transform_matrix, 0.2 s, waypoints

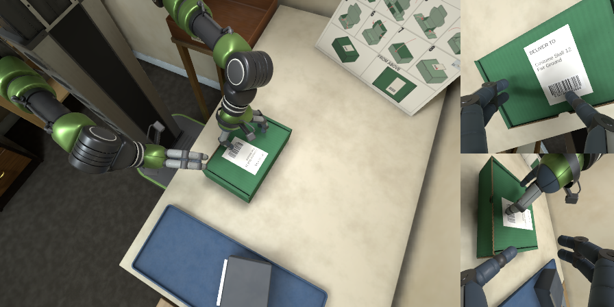R 429 -149 162, 80 44 -40, 49 -10 87, 60, tips 0 -39 138, 12 38 139, -12 38 139. L 482 -9 101, 20 9 -98, -54 -82 -19, 90, tips 0 54 145, 12 -53 146, -12 -53 146. Base. Camera 628 -262 706, -25 28 -93, 87 48 -9
right matrix: -0.341 0.490 0.802 0.429 0.893 -0.097 0.439 -0.149 0.293 0.866 -0.405 0.162; gripper: 0.060; thumb: 0.000 -0.039 0.138; index: 0.012 0.038 0.139; middle: -0.012 0.038 0.139
left matrix: 0.816 -0.542 0.201 0.482 -0.567 -0.819 0.093 -0.009 0.114 -0.190 -0.975 0.101; gripper: 0.090; thumb: 0.000 0.054 0.145; index: 0.012 -0.053 0.146; middle: -0.012 -0.053 0.146
base: 0.000 0.000 0.000

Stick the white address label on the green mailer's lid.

right matrix: -0.340 0.490 0.802 0.429 0.894 -0.097 0.438 -0.149 0.293 0.866 -0.405 0.162; thumb: 0.000 -0.040 0.137
left matrix: 0.809 -0.545 0.219 0.480 -0.574 -0.813 0.094 0.006 0.127 -0.202 -0.971 0.131; gripper: 0.091; thumb: 0.000 0.055 0.145
